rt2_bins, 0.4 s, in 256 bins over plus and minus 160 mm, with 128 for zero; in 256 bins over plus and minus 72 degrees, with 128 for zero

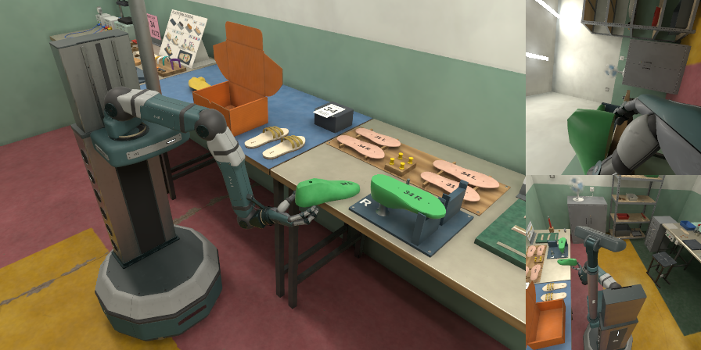R 637 302 -5, 33 75 57, 94 -34 -10, 82, tips 15 -1 125, 24 95 125, 7 95 125. Base. Camera 1313 -418 748, -65 52 -55, 65 76 -4

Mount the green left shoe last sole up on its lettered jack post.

0 128 129 129 128 128 128 39 128 128 128 128 128 128 128 128 128 128 128 128
